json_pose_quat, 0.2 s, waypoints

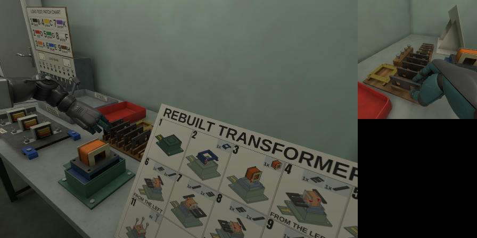R 799 -22 65, 59 1 -81, 0 -100 0, 16, tips 15 32 122, 23 63 123, 6 63 123, -9 31 78, -18 33 70. Base. Camera 416 -563 402, 79 45 -42, 53 -84 8
{"arm": {"position": [0.799, -0.022, 0.065], "rotation": [0.003, -0.951, -0.001, -0.310], "gripper": 0.016, "thumb": [0.015, 0.032, 0.122], "index": [0.023, 0.063, 0.123], "middle": [0.006, 0.063, 0.123], "ring": [-0.009, 0.031, 0.078], "little": [-0.018, 0.033, 0.070]}, "base": [0.000, 0.000, 0.000]}

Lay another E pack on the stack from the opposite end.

{"arm": {"position": [0.800, -0.022, 0.065], "index": [0.024, 0.062, 0.123], "middle": [0.006, 0.064, 0.123], "little": [-0.018, 0.032, 0.071]}}
